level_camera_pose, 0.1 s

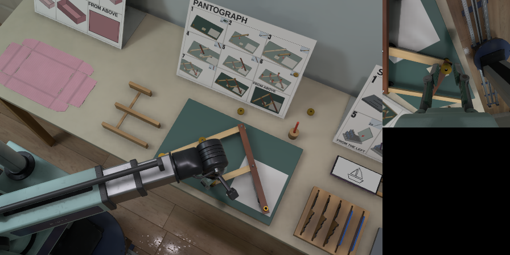R 6 1171 331, 0 100 0, -78 0 -63, 33. Base. Camera 1239, -5 92 40, 100 5 0
R502793333500600500422500437033 B500500500

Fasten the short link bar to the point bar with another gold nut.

R502793333500600500462500408000
